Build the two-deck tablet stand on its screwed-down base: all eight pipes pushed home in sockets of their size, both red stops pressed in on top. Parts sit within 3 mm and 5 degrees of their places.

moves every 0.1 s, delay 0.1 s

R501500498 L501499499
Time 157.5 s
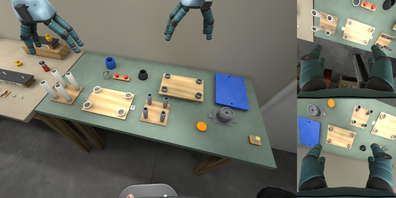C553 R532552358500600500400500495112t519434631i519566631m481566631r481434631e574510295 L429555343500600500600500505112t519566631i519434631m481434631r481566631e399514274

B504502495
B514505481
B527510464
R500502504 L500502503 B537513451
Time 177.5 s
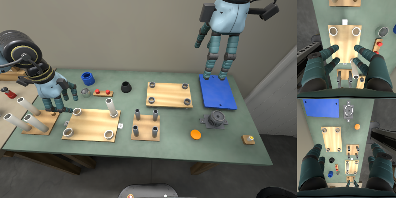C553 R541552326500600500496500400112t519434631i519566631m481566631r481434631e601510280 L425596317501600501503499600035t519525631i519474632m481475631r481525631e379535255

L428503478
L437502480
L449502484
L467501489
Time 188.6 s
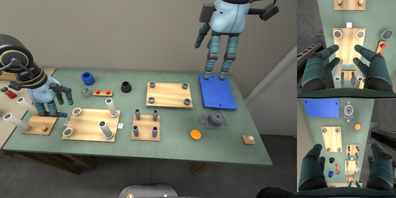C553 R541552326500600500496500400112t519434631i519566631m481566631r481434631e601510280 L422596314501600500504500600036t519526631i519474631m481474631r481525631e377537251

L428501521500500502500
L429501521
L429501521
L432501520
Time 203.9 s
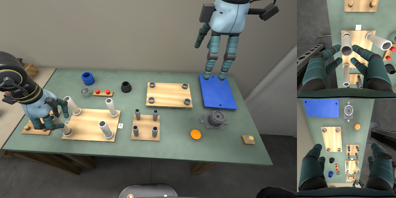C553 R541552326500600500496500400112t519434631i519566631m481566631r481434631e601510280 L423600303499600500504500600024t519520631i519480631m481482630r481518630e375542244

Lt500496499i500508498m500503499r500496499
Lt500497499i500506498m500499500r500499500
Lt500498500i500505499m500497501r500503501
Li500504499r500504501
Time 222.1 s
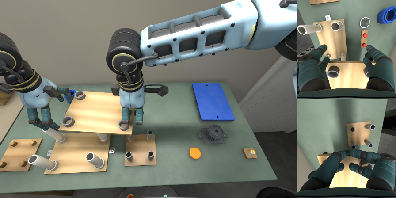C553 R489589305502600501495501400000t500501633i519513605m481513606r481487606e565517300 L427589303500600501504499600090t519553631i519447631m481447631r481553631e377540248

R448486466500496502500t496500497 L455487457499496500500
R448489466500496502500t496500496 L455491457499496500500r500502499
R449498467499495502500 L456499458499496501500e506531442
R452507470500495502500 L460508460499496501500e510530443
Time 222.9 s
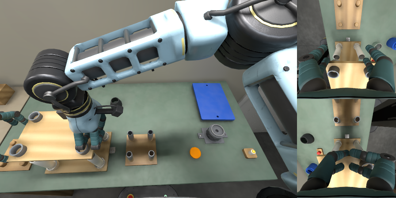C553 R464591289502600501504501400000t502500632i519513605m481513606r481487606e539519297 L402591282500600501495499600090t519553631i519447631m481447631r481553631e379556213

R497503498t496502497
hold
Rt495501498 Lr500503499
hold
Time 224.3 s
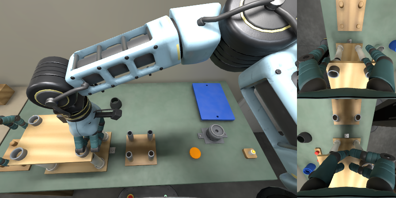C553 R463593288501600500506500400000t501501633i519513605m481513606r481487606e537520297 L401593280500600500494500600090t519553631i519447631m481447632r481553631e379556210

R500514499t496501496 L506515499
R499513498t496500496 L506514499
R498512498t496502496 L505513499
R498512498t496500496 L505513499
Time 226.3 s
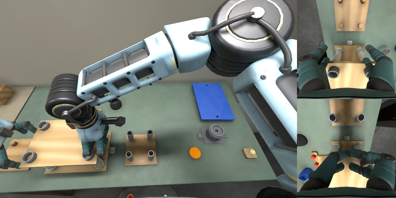C553 R464602289501600501506501400000t501502632i519513605m481513606r481487606e536524298 L402602281500600500494500600090t519553631i519447631m481447631r481553631e379555208

R506499499t496499497 L496500498
R508498499t496498497 L494498498
R508490499t497497497 L495490498e501505498
R506480499t499501498 L497480499m500501500r500499500
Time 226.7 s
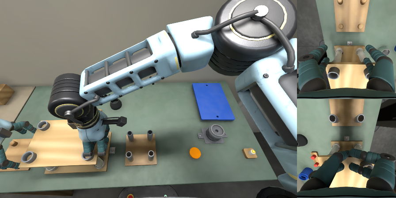C553 R464602288500600500506500400000t500503633i519513605m481513606r481487606e537523298 L401602280500600500495500600090t519553631i519447631m481447631r481554631e380556207

R503467499t500499499 L499467499
R502458499t500499500 L500457499e496491509
R501458499 L501457499e495487508
R501464499 L501463499e495486506
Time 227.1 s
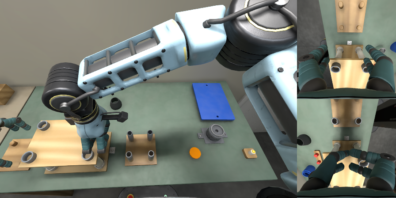C553 R466594288500600501506501400000t501502632i519513605m481513606r481487606e540520298 L399594280500600500494500600090t519553631i519447631m481447631r481554631e379556208

R501476499 L502476499
L502486499500500500500
L501494499
hold
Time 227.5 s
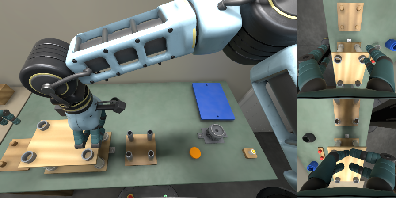C553 R466585289500600501506501400000t501501632i519513605m481513606r481487606e541516297 L399585280500600500495500600090t519553631i519447631m481447631r481554631e378552210

L501499499
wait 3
R502500499 L502499499
R503500499 L503499499
hold
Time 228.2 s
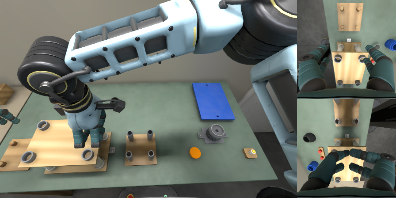C553 R466584289500600500506500400000t501501632i519513605m481513606r481487606e541516297 L400584280500600500494500600090t519553631i519447631m481447631r481554631e378552210

L503500499
hold
hold
hold
L501499499
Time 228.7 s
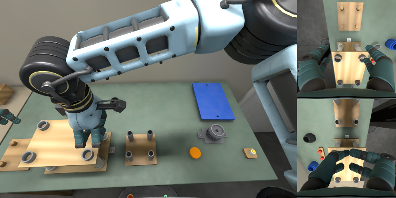C553 R466584289500600500506500400000t501501632i519513605m481513606r481487606e541516297 L400584280500600500494500600090t519553631i519447631m481447631r481554631e378552211

B495497500
B483491501
B468484502
B457478503
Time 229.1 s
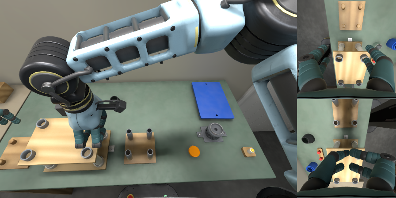C553 R467585288500600500506500400000t501501632i519513605m481513606r481487606e542516296 L401585279501600499494501600090t519553631i519447631m481447631r481554631e379552210

B451474503
B452474503
B459478503
B472485502
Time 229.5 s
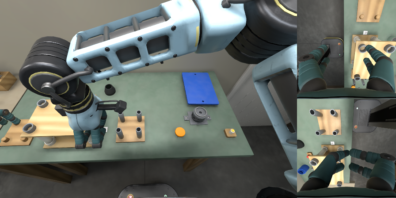C553 R466584289500600501506501400000t501501632i519513605m481513606r481487606e540516301 L400584281500600501494499600090t519553631i519447631m481447631r481554631e376552214

B487493501
hold
hold
hold
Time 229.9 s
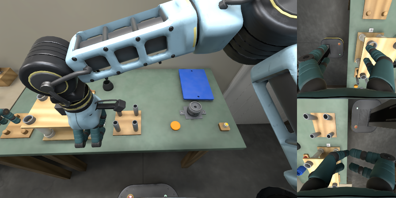C553 R466584289500600501506501400000t501501632i519513605m481513606r481487606e541516297 L400584281500600500494500600090t519553631i519447631m481447631r481554631e378552211

hold
hold
hold
hold
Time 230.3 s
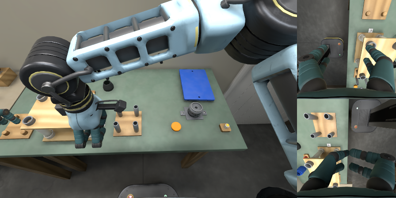C553 R466584288500600501506501400000t501501632i519513605m481513606r481487606e541516297 L400584280500600500494500600090t519553631i519447631m481447631r481554631e378552211

hold
R513498500 L511501506t500490500i500511500m500511500r500488500
R528496500 L524501513t500489500i500512500m500513500r500487500
R548493502 L542503523t500489500i500512500m500513500r500488500
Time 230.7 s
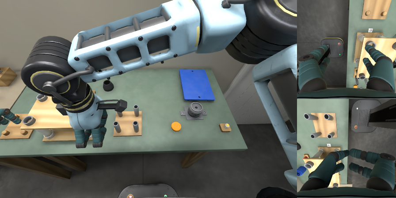C553 R468584289500600500506500400000t501501632i519513605m481513606r481487606e542516297 L401585281500600500494500600081t519549632i519451631m481451631r481549631e378552211

R563492504 L554504531t500489500i500512500m500512500r500488500
R572491505 L562506537t500489500i500512500m500512500r500488500
R576491504 L565507539t500489500i500512500m500512500r500488500
R577491503 L567507539t500488500i500512500m500512500r500488500
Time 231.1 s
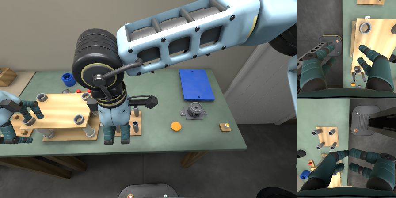C553 R486582290499600501506501400000t501501632i519513605m481513606r481487606e558514299 L416586291499600500494500600054t519535632i519465631m481466631r481535631e375547226

R577491503 L567507539t500495500i500504500m500504500r500495500e515482581
R578491503 L567506539t500489497i500516496m500515496r500484496e524483581
R578491504 L567506540t500495500i500505500m500505500r500496500
R578491504 L567506540t500497499i500504499m500504499r500496499
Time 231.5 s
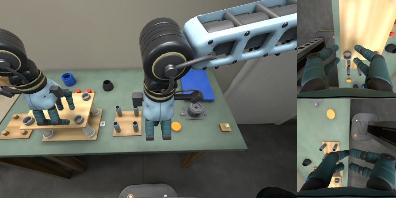C553 R509579292499600501506501400000t501501632i519513605m481513606r481487606e582514295 L436588304500600499494501600031t519524630i519477630m481477630r481523630e377541252

R578491504 L568507540t500485495i500521492m500521492r500479492
R577491503e567524451 L567510539t500500501i500499501m500499501r500501501
R575491503 L565515538m500496502
R565493502 L560527535t500508503
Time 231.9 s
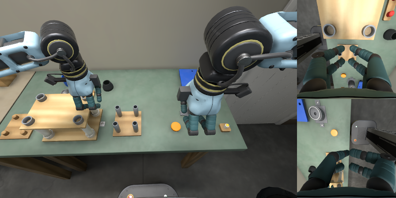C553 R529576294499600501506501400000t501501632i519513605m481513606r481487606e606520283 L453590315499600499495501600010t519515628i519488627m481489627r481512627e389538274

R552494501 L551537531r500506502
R534496500 L537542522
R518498500499501498500 L522540514501501499500
L509529507
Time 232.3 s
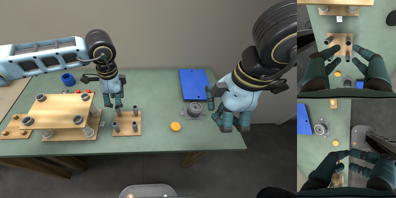C553 R546575295499600500506501400000t501501632i519513605m481513606r481487606e618528269 L470600325499600499494501600028t519522631i519478631m481478631r481522631e403541288

R501499499
L500507500
hold
hold
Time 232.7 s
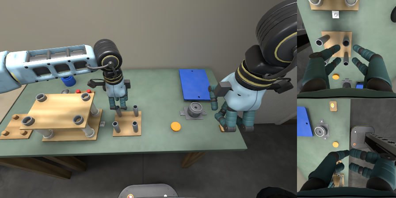C553 R549574295500600500505500400000t501501632i519513605m481513606r481487606e620529268 L473607327500600499495501600028t519522631i519478631m481478631r481522631e406544290

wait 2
L499499499
hold
R499499499 L498499499
R498499499 L497499499
hold
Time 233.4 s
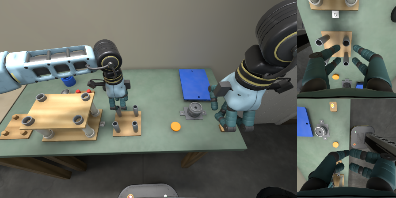C553 R549574295500600500505500400000t501501632i519513605m481513606r481487606e619529268 L473607327500600500495500600028t519522631i519478631m481478631r481522631e406544290

hold
hold
R499500499
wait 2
L500509499
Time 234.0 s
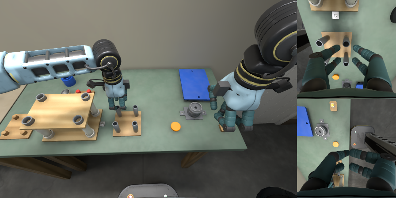C553 R548574295500600500505500400000t501501632i519513605m481513606r481487606e619529269 L472607327500600500495500600028t519522631i519478631m481478631r481522631e405544290

L501520498
L501528498
L500530498501500500500e503508502
L500521499e502506501
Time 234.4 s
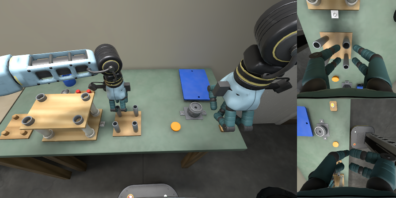C553 R548574295500600500505500400000t501501632i519513605m481513606r481487606e619529269 L472612327500600499495501600028t519522631i519478631m481478631r481522631e406546290

L499512498
hold
Lt500495500i500505500m500505500r500495500
L500500499
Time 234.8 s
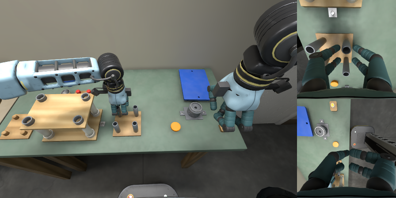C553 R548575295500600500505500400000t501501632i519513605m481513606r481487606e619529269 L472618327500600500495500600028t519522631i519478631m481478631r481522631e406548290

Lt500497500i500502500m500502500r500497500
Lt500496498i500506498m500506498r500494498
L500498499t500492497i500511496m500511496r500489496
L499488499t500490496i500516494m500516494r500485494
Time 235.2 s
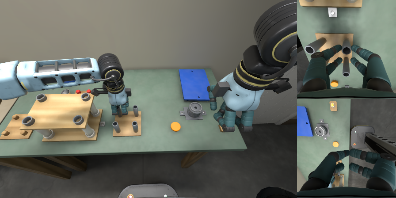C553 R548575295500600500505500400000t501501632i519513605m481513606r481487606e619529269 L472618327500600500495500600020t519518631i519482631m481482631r481518631e406548290

L499475499t500491497m500512496r500488496
L499457499500503500500
L499443499500508500500i500513495m500503499r500497499
L494434499500512500500t500494499i500510497m500499501r500501501
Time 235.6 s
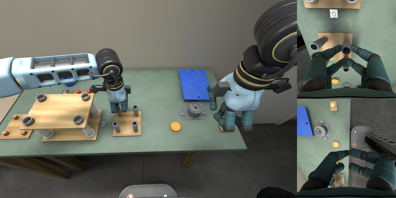C553 R548575295500600500505500400000t501501632i519513605m481513606r481487606e619529269 L472612327500600501496499600016t519516630i519484630m481494627r481507627e406546290

L487432498500516500500t500495499i500508498m500498501r500502501
L474436498499518500500t500496499i500507498m500497501r500503501
L461443497499520500500t500497499i500505498m500496501r500504501
R499499499 L447456497499520501500t500498500i500504499m500495502r500505502
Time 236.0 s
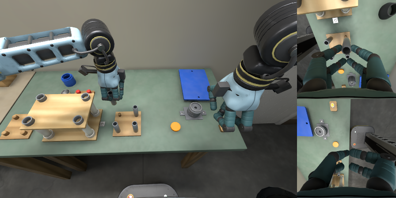C553 R548575295500600500505500400000t501501632i519513605m481513606r481487606e619529269 L470594327500600501508499600017t519516631i519483631m481492628r481508628e403538287

L437469497500520501500t500499500i500503499m500495502r500505502
L430481496500518501500r500504502
L427489496500517500500i500502500m500497501r500503501e464504460
L426494496500517500500t500499500m500497501r500503501e467505459
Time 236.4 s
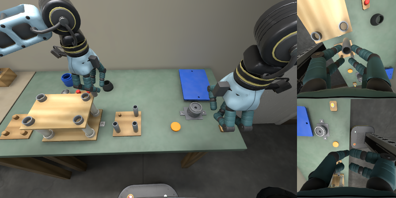C553 R548575295500600500505500400000t501501632i519513605m481513606r481487606e619529269 L452580326500600501531499595018t519517631i519483631m481487630r481513630e393536278

L426496496500516501500i500501500e471504459
L426497496500515501500e475507461
L426497496500514501500
L426498496500513501500
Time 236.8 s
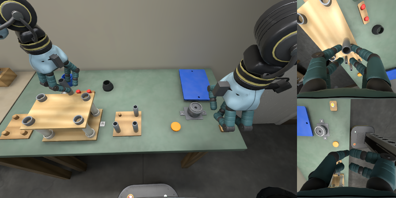C553 R548574295500600500505500400000t501501632i519513605m481513606r481487606e619529269 L430578325501600501547499589019t519517631i519482631m481485631r481516631e383538265

L429501496500514501500
L440505496500515501500m500499500
L453509497500515501500r500501500
L471509498500511501500
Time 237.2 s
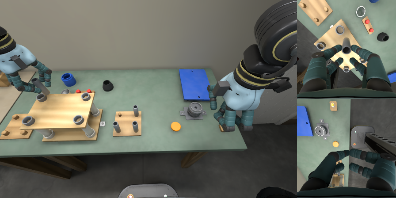C553 R548574295500600500505500400000t501501632i519513605m481513606r481487606e619529269 L408578324501600501559499581019t519517631i519482631m481484631r481516631e378540255

hold
hold
L499500499500501501500
hold
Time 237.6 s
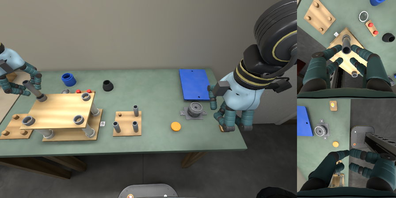C553 R548574295500600500505500400000t501501632i519513605m481513606r481487606e619529269 L401580323501600500567499575019t519517631i519482631m481484631r481517631e377542252

hold
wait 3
L502500499
hold
hold
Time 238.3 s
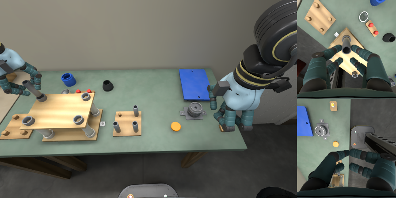C553 R548574295500600500505500400000t501501632i519513605m481513606r481487606e619529269 L401581323500600500567500574019t519517631i519482631m481484631r481517631e377542252

hold
L501499499
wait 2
L501501498
L501503498
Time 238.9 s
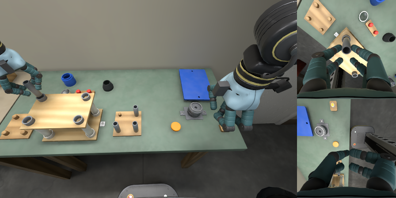C553 R548574295500600500505500400000t501501632i519513605m481513606r481487606e619529269 L401581324500600500567500574019t519517631i519482631m481484631r481517631e377542252

L501506498
L501509498
L501511498
L500511498
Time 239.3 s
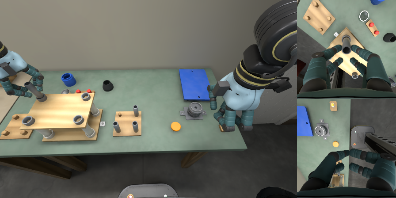C553 R548574295500600500505500400000t501501632i519513605m481513606r481487606e619529269 L401583323500600500567500574019t519517631i519482631m481484631r481517631e377542252

L500510499
L500508499
hold
L501503499t500499500
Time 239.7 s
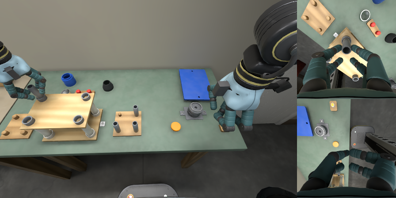C553 R548574295500600500505500400000t501501632i519513605m481513606r481487606e619529269 L401586323500600500567500574019t519517631i519482631m481484631r481517631e377543251

L501503499t500499500i500501500
L500505500t500501500i500499500m500499500r500501500
L495510503t500504500i500496500m500496500r500504500
L490515508t500506500i500494500m500494500r500506500
